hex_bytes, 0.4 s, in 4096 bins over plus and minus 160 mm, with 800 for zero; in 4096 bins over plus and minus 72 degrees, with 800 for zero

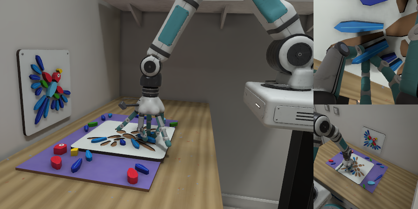R -16 307 805, 0 100 0, 55 0 83, 18, tips 0 -18 147, 111 -36 131, 10 13 146, -10 14 147, -105 -35 136. Base. Camera 350, 1 23 97, 100 -5 0

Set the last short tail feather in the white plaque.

80080581E800800800E66800800800800800800800800800800800800800800800800800800
